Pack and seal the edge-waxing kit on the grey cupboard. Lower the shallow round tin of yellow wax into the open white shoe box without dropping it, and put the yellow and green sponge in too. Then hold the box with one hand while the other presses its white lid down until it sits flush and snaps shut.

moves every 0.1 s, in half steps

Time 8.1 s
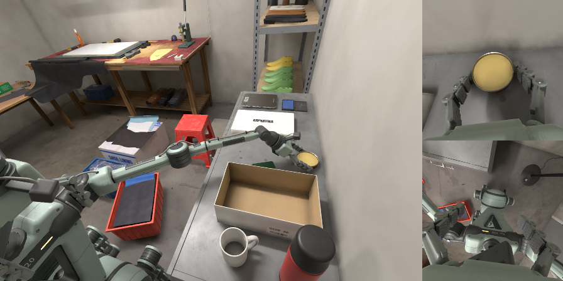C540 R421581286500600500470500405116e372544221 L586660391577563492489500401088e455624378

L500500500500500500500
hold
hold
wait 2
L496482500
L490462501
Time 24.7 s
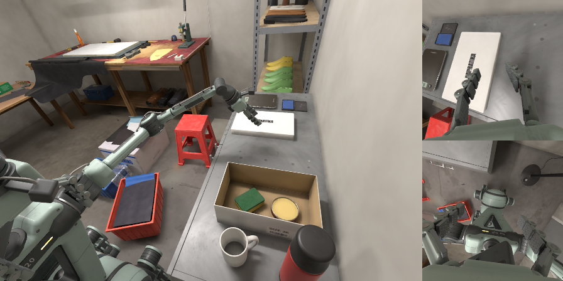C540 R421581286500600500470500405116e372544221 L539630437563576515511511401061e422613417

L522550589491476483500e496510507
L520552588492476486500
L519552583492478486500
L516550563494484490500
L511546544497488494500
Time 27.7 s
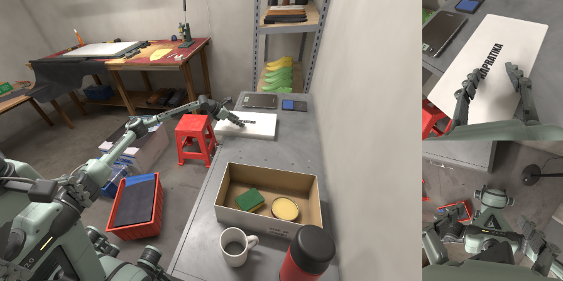C540 R421581286500600500470500405116e372544221 L521651462569569523532500405061e398624429

hold
L499492502499500502507
L492476505497500501514
L483460509492498498500
L472456512486496496513
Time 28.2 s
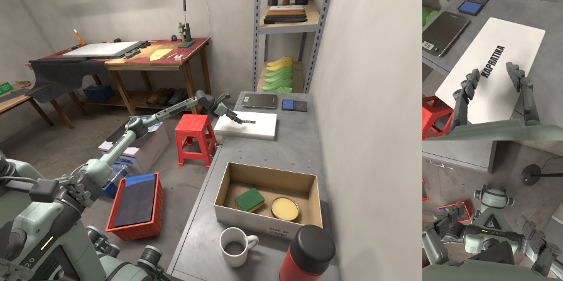C540 R421581286500600500470500405116e372544221 L518645464569570521533496406069e397624429

L469470514478494494500
L467486517472492493500
L465494521469492493500
L463494520467494492500
L464492518467494492500
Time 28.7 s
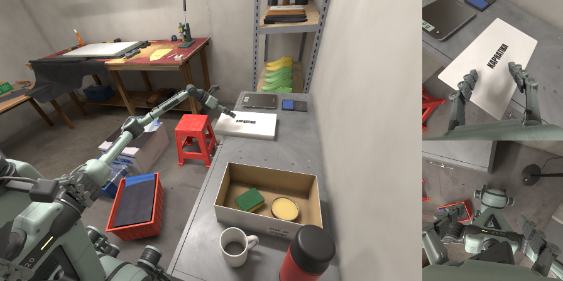C540 R421581286500600500470500405116e372544221 L508641469573568506538467413074e391626431

L464492518469492493500
L466494519469492493500
L466494519467492492497
L464494518467492492500
L464496518469492493496e488518500
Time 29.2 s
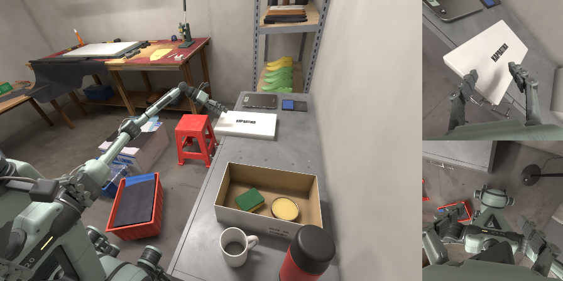C540 R421581286500600500470500405116e373544221 L498639474577563492541440431073e386628431

L466500519469492493500e490514501
L466506519469492493496e486512501
L467512517469492493500
L468518516467492492500
L469522517467492492500
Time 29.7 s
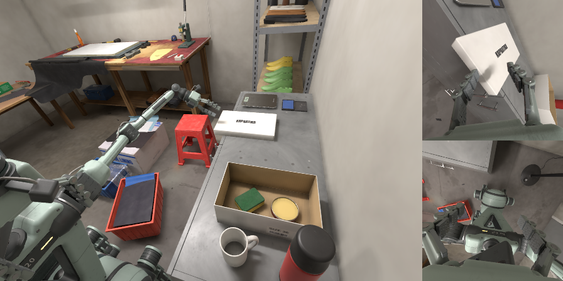C540 R421581286500600500470500405116e372545221 L489642478583552480540420456068e382632432

L468526518469492493500
L468526516469494493500
L470526515470494492497
L481528512472492493500
L494530506477494496500
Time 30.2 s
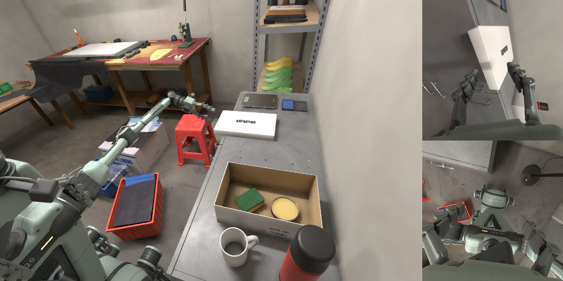C540 R421581286500600500470500405116e372545221 L482650482588539473536408484068e379638431

L510530499487498499500
L525528494494498499500
L528522491
L526518492
L515510495
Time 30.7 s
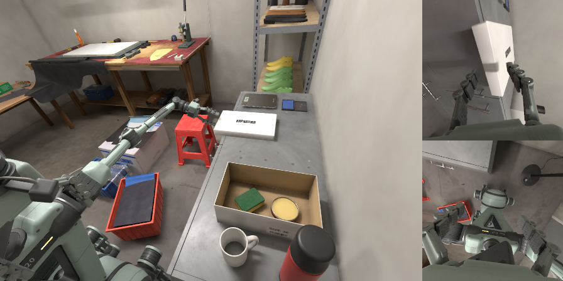C540 R421581286500600500470500405116e372544221 L488656481588537472535407489065e382640430

hold
hold
hold
L509506496500502500493
L518512492500502500491
L521512492
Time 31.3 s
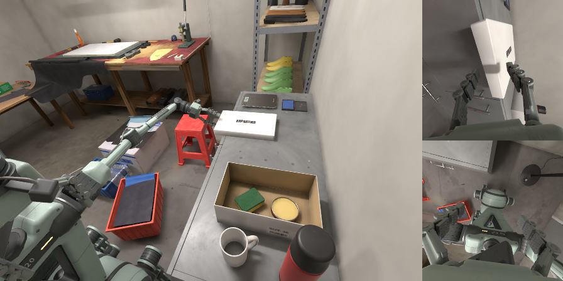C540 R421581286500600500470500405116e372544221 L490658480588537471535407488064e384640430

L517510494
L511504497
hold
hold
L500502500501500503472
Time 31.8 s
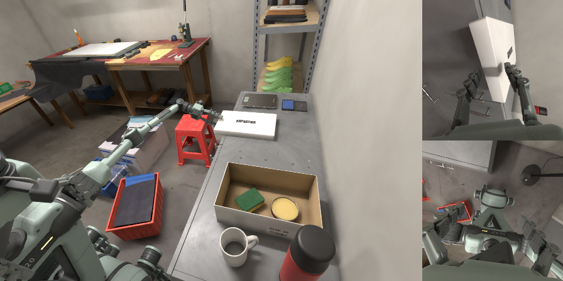C540 R421581286500600500470500405116e372544221 L492659479588537471536407488056e385640430

L500502500
L500500500500500500500
hold
hold
hold
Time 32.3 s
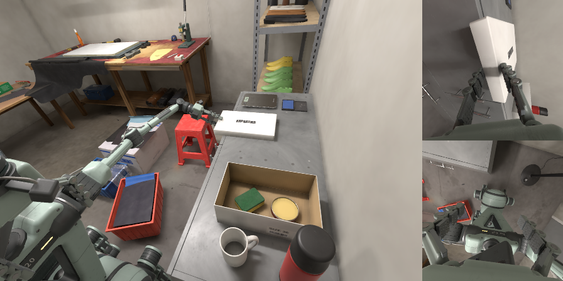C540 R421581286500600500470500405116e372544221 L492659479588538471536407488039e386639430

hold
hold
hold
hold
L500482500
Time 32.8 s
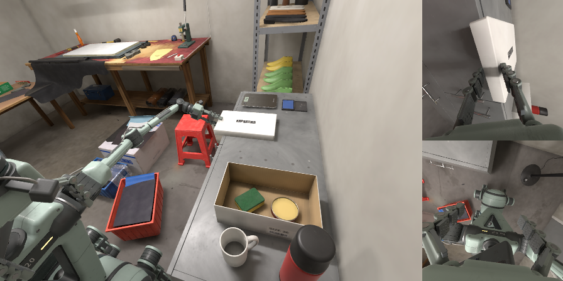C540 R421581286500600500470500405116e372544221 L492659479588538471536407488038e386639430

L500462500
L501438498
L501420498
L500410500
L501406498
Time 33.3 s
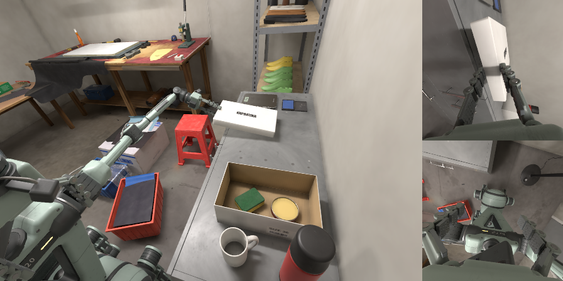C540 R421581286500600500470500405116e373544221 L492639479588539471537408488036e387633431

L502406489
L502412478
L502430453
L501454427
L500476414e446536501
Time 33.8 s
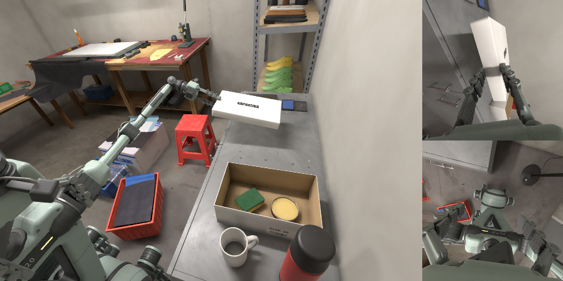C540 R421581286500600500470500405116e373545221 L493620466588539472537408488035e384632431

L499492407e453540498
L498500404
L498500404
L500500405
L501500403
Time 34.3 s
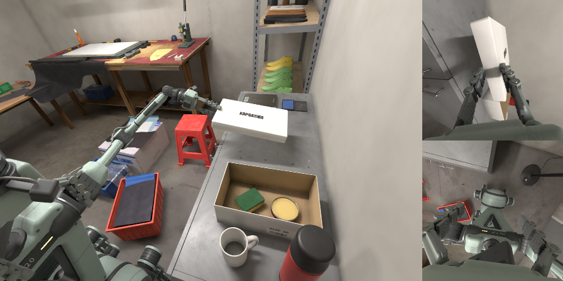C540 R421581286500600500470500405116e373544221 L493619440588538472536408488035e371639431

L500500405
L500498405e485506498
L500498405500502500500e489504498
L500496405e496498500
L499496407502502501500
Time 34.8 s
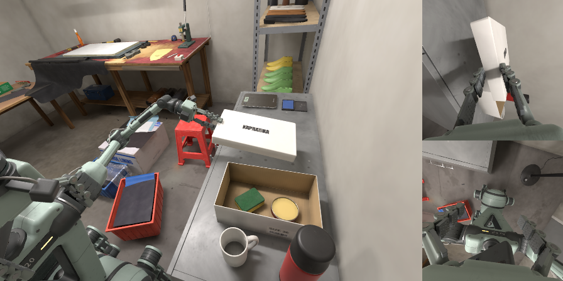C540 R421581286500600500470500405116e373544221 L493618413588539472537408487035e367640430

L499494407503502502500
L500494405503502502500
L500492405503502502500e526486504
L500494405503504502500
L500494405503504502500
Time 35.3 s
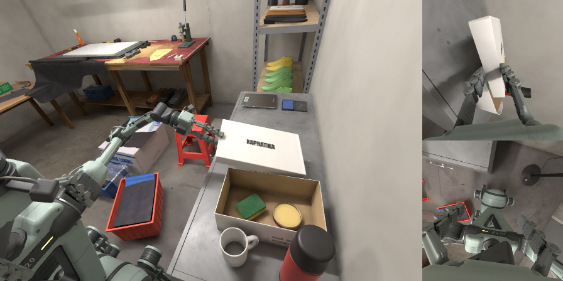C540 R421581286500600500470500405116e373545221 L493617387587541474538409484035e371635431

L501494403505504503504
L501492403504504505500
L501494403506504506500
L501494403506504506500
L502496406504502505500
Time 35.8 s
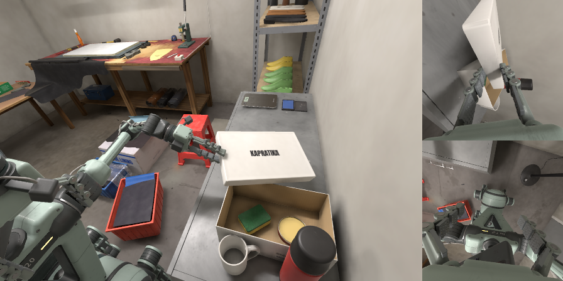C540 R421581286500600500470500405116e372545221 L493614361586545476540411479035e387627431

L501500415504502505500
L500510440
L502518469502504504500
L503518488
hold
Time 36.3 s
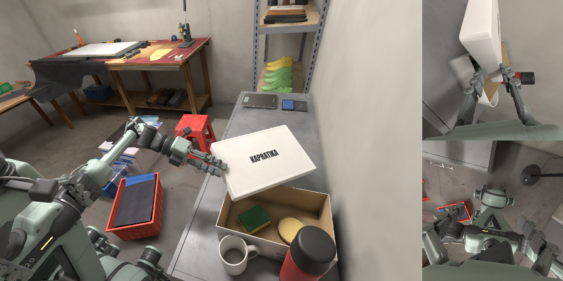C540 R421581286500600500470500405116e372545221 L493616349586545476540411477035e398623429

L502506501
hold
L502504504499500506490
L502502508498500503500
L502500513496502500500
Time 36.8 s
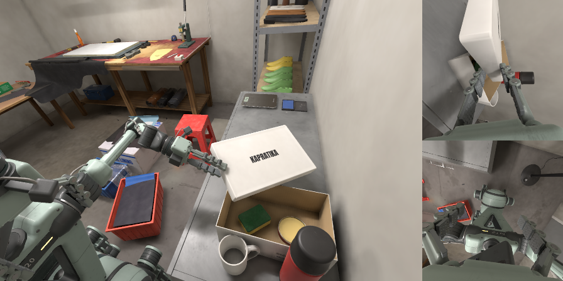C540 R421581286500600500470500405116e372545221 L493616350586544475540411478035e397623429

L501496519491502495500
L500488521487502490500e458518508
L497486521485502486500e450524510
L496486526484504484500e445526507
L495490541485504486500
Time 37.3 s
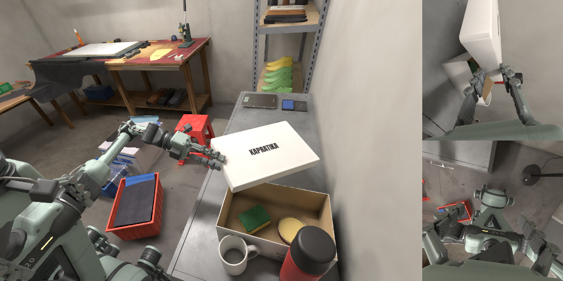C540 R421581286500600500470500405116e373545221 L493613356589531467529405489035e386629431

L491494555488504488500
L489496566490506489500
L490496573489504491500
L489498577489504491500e441532491
L489500577491504492500e451538489
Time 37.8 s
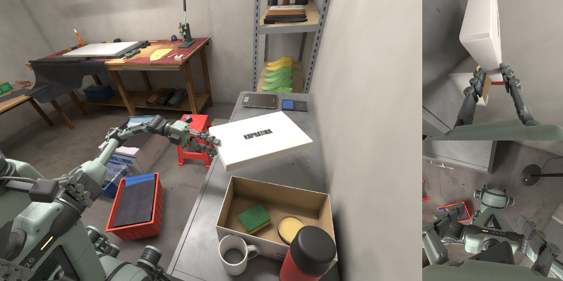C540 R421581286500600500470500405116e373544221 L490612375589519459520402499035e366637431

L490502580494506494500e462538489
L491506583496508495500e477540489
L491510583498512496500e488544488
L491514583499512497500e499538490
L493516584500512500500e509528493
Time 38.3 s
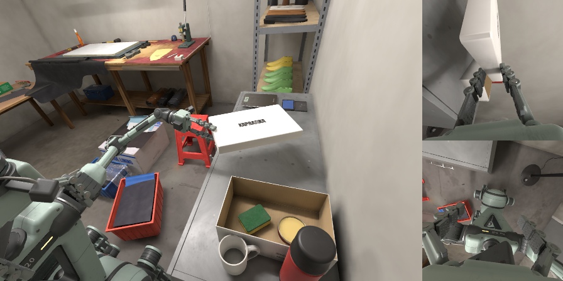C540 R421581286500600500470500405116e372544221 L487615399585515449517401500035e361648428

L493516584500512500500e514520496
L492516581500510500500e519510499
L491516583500510500500e522504502
L493514584501512498500e528498503
L493516584501512498500e534490506
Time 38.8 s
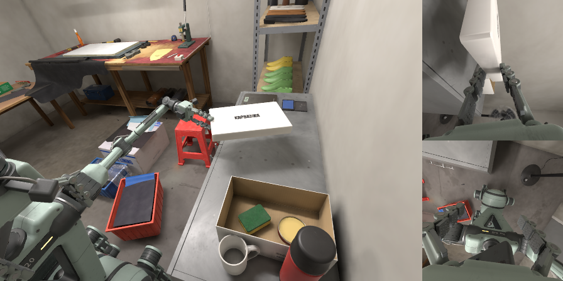C540 R421581286500600500470500405116e372544221 L484619422578514439516401499035e367651428

L492522581502512501500e535484507
L494530578502510501500
L495538567500510500500
L494546557500510500500
L496552546501508503500
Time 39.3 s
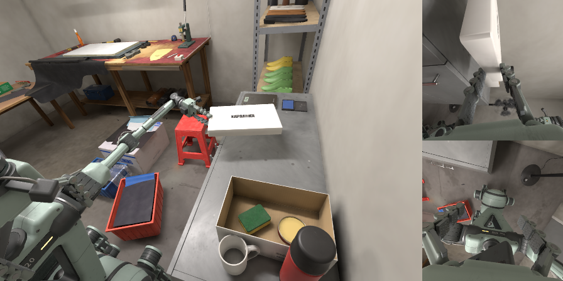C540 R421581286500600500470500405116e372544221 L482629441570514430516401497035e377646429

L498556538501508503500
L498562531502508501500
L498562527500506500500
L498550522500504500500
L500538516502504501500
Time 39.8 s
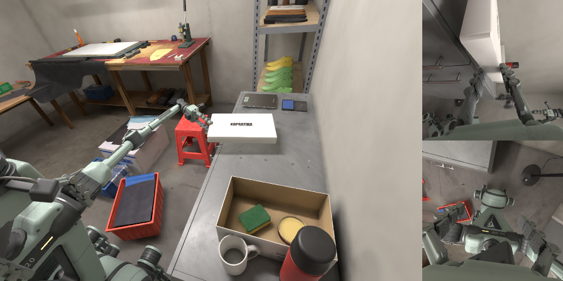C540 R421581286500600500470500405116e372544221 L481645449565514425516401496035e386642430

L500520507
hold
L500500500
hold
L500504500
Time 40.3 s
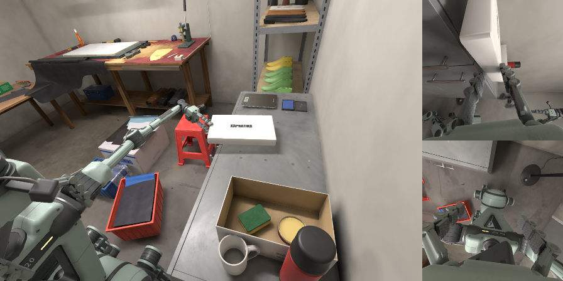C540 R421581286500600500470500405116e372544221 L481646449565515425517402495035e387641429

L500514500499500497500
L503526499e508518495
L504538500499500497500e512526491
L505544499499500495500
L504540498
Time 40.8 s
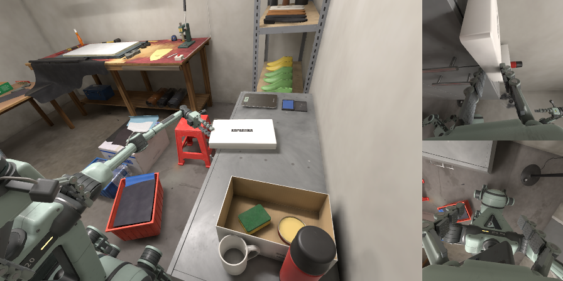C540 R421581286500600500470500405116e372545221 L482656449565512425513401496035e390646428

L500530500
L500520500
L500516500500500500523
hold
hold
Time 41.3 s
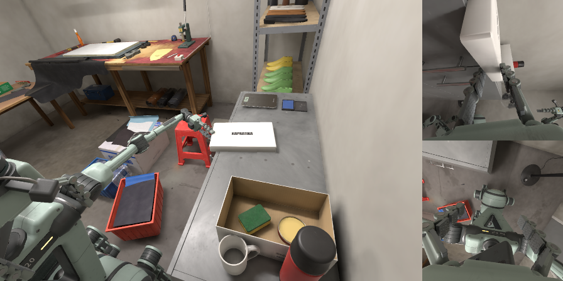C540 R421581286500600500470500405116e372544221 L482660449565511425513401496038e391647427

hold
hold
hold
hold
hold
L483498502500500500503
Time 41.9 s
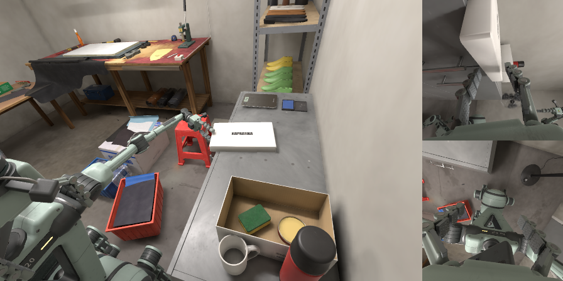C540 R421581286500600500470500405116e373544221 L482660449565512425513401496058e391647427

L469490501502500501504
L469464493504496505500
L480436483507494509500
L488416472509494512500
L496410463510494515500
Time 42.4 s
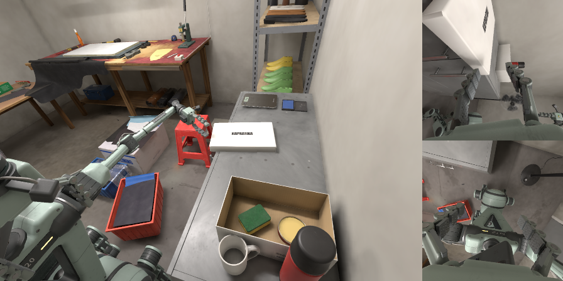C540 R421581286500600500470500405116e373545221 L476644445567522429522403491062e376648429

L511418446511492516500
L524434431513490517500
L537452422513490517500
L544466417513490517503
L549474413513490517500e520478505
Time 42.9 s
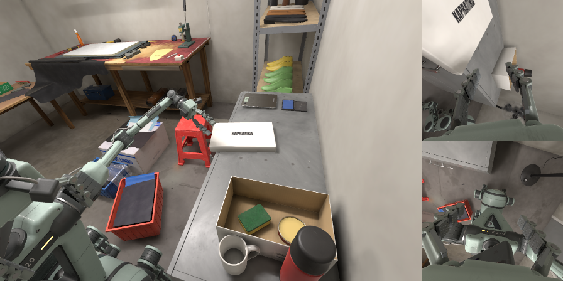C540 R421581286500600500470500405116e373544221 L485630424568543441540410481062e372641431

L547474412513490517504
L549472413511490516500
L549474413510492518500
L547476412512492519500
L546474413513490517500
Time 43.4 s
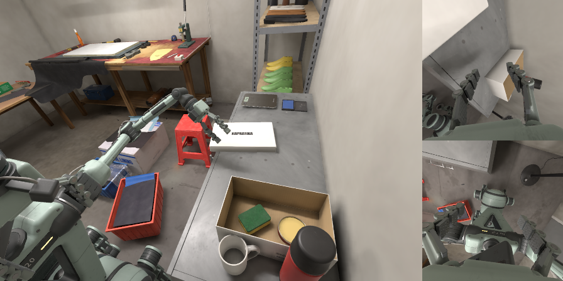C540 R421581286500600500470500405116e373545221 L498623400563562453557422475066e385630431

L548474414513490517503
L551478414513490517504
L552482412513490517500
L552486412511490516500
L555490414512492514500
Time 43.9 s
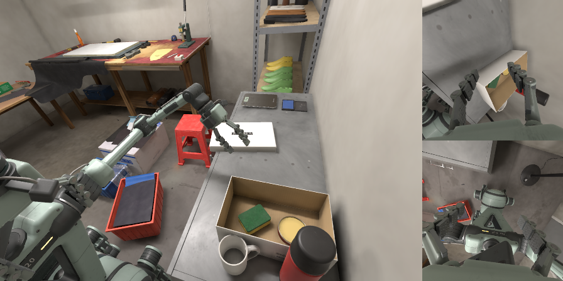C540 R421581286500600500470500405116e372545221 L513617375555577467572436472070e411619424

L557496415511492513500e587454447
L557500415511492513500
L559502416511492513500
L560508417509492512500
L560510417510492511500
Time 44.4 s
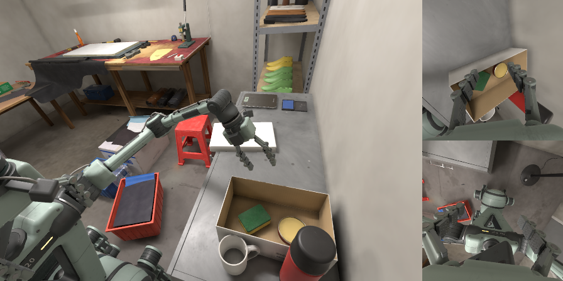C540 R421581286500600500470500405116e372545221 L529618352546586480582450472070e435607405

L558510421508494510500
L553510429508494510500e552470415
L540508447506496506500e539474430
L527504465503498502500
L514502485
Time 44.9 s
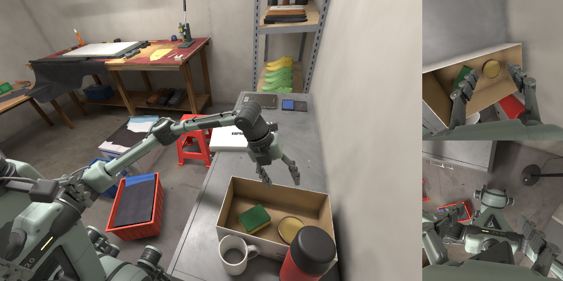C540 R421581286500600500470500405116e372545221 L541620336540591487586458472070e449600384

hold
L501500503
hold
hold
hold
L499518502
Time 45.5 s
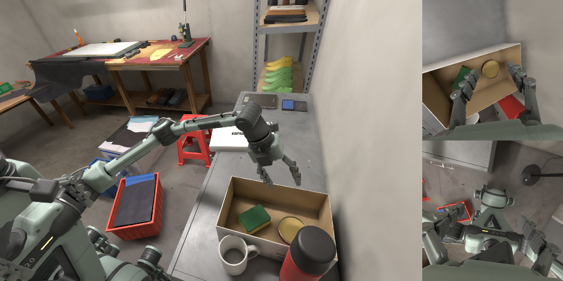C540 R421581286500600500470500405116e373545221 L541620336540590486586457472070e449600384

L501538503
L502558504
L502570501
L501574503
L501570505e496526519
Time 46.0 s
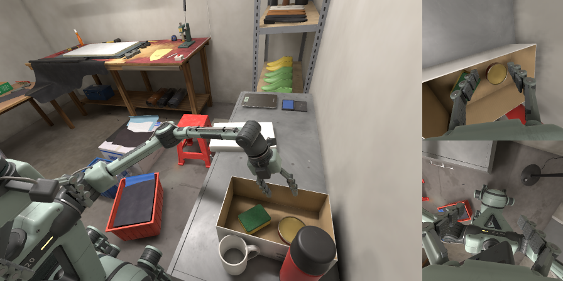C540 R421581286500600500470500405116e373545221 L541636337541590487586457472070e448608389

L505550512e494514515
L505528519
L507512527
L507504532
L507502536
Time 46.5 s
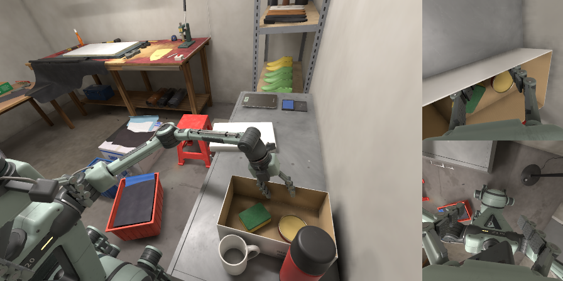C540 R421581286500600500470500405116e373545221 L543644343541590486586457472070e446610392

L507500536
L508500537
L509500536
L507500536
L507500536
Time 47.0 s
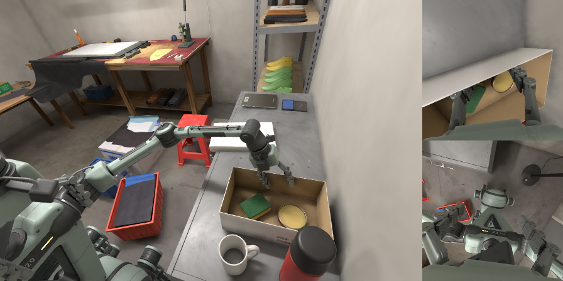C540 R421581286500600500470500405116e373545221 L545644353540590486586457472070e445611395

L507500532
L505498526
L500490507
L495476488
L492452486e503474490
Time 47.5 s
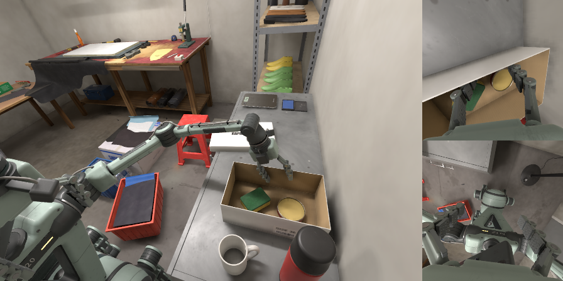C540 R421581286500600500470500405116e373545221 L545642357540590486586457472070e445611395

L490434494
L489422498
L491424499
L494438499
L496458500
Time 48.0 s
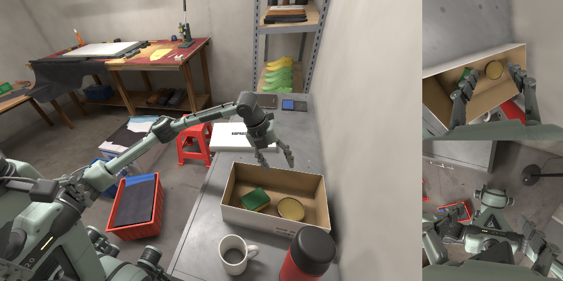C540 R421581286500600500470500405116e373545221 L543622356540590486586457472070e445603391

L497480501
hold
hold
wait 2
L489502515499498497500
L476502532500498493500
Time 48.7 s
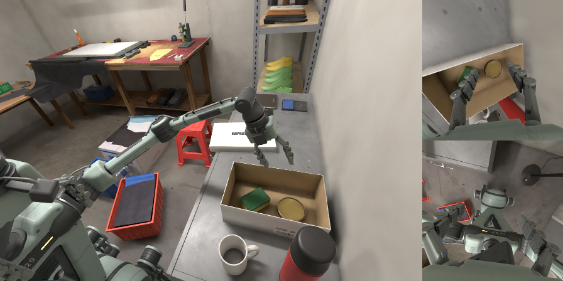C540 R422581286500600500470500405116e373545221 L541620357541590487586457473070e444602393

L459504555496498486500e447522578
L447506571497496482500
L439506580495496481500
L436504581495496481500
L437506584495496481500
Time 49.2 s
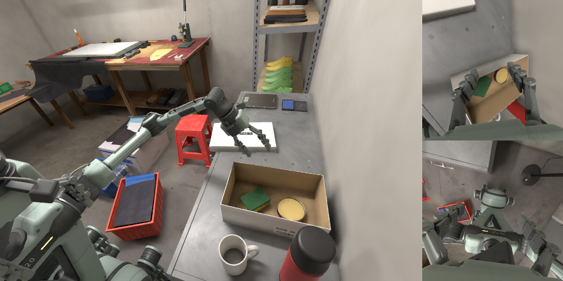C540 R421581286500600500470500405116e373545221 L527621377557581486578442478070e424612416

L437506584495496481500
L437508584495496481500
L437506584495496481500
L435506583495496481500
L435506583496496479500e396550523
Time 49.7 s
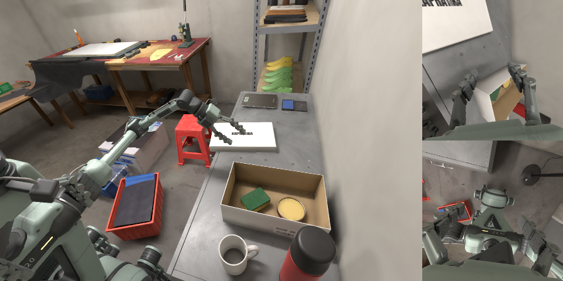C540 R421581286500600500470500405116e373545221 L509623400573567486565426484070e394625430

L437508584496496479500e400558513
L437514584495496481500
L439522580495496481500
L440530578496496479500
L444544576496496479500e411564478
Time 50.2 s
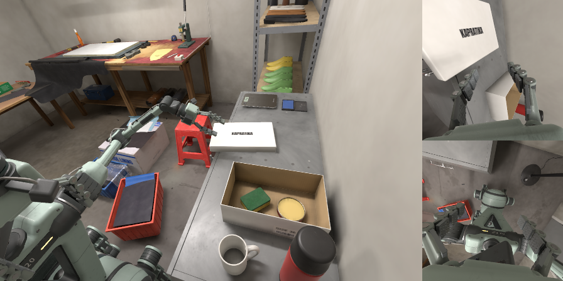C540 R421581286500600500470500405116e373545221 L491628422586550487549413489070e366641430

L446552573494496478497e420570470
L448556569494496478500e429572463
L448558569496496479500e442572457
L448560569496496479500e456574453
L451560568495494481500e470574452
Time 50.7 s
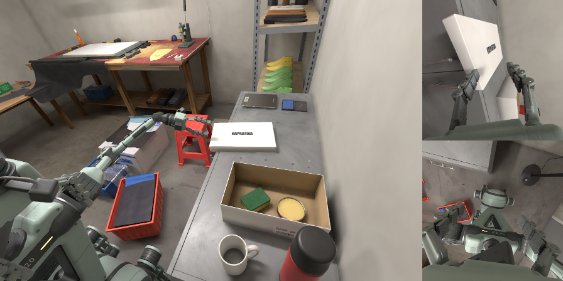C540 R421581286500600500470500405116e373544221 L476644442595530488529405495067e347662419

L459556562496496484500e487568455
L474552552497496485500
L500544532499498490500
L522532513499498495500
L531520502
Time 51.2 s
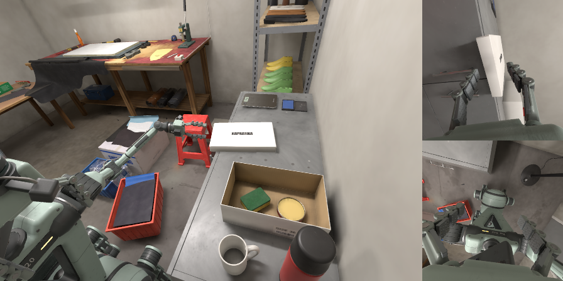C540 R421581286500600500470500405116e373544221 L473657454598517490517401498067e349675411

L529514498
L517508498
hold
hold
hold
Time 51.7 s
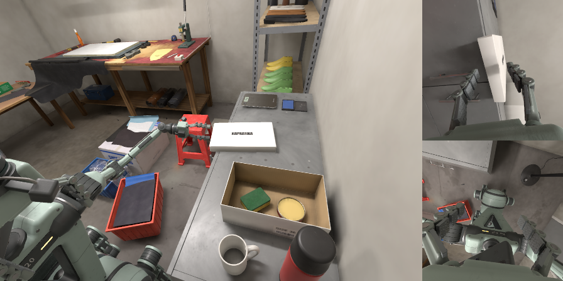C540 R421581286500600500470500405116e373544221 L477659453598517491517401498067e351675412

L511502502500504500491
L522506502500508500489
L525506501500506500500
L519504499502504501500
L510500499
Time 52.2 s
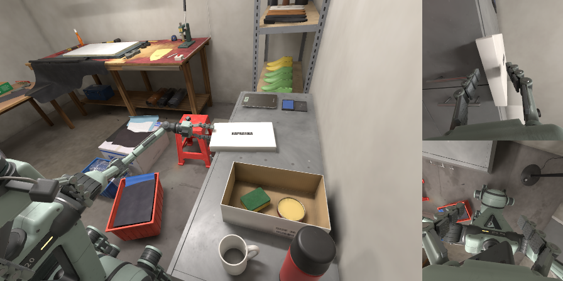C540 R421581286500600500470500405116e373544221 L482660453597517486517402497058e356674414

hold
hold
L500500500500500500469
hold
hold
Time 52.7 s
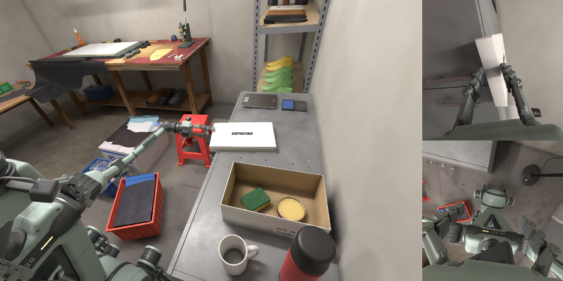C540 R421581286500600500470500405116e373544221 L482660454597518486517402497035e356674414

hold
hold
hold
hold
hold
L500486500
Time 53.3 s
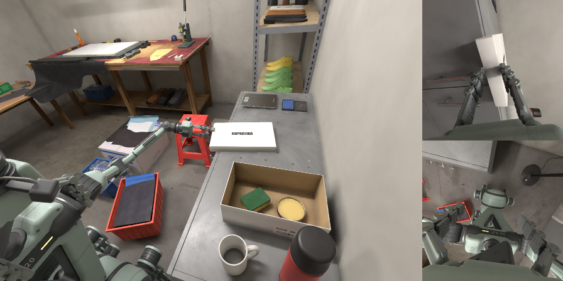C540 R421581286500600500470500405116e373544221 L482660454597518486517402497034e356674414

L500470500
L500458500
L500454500498500499500
L500460500
L500468500
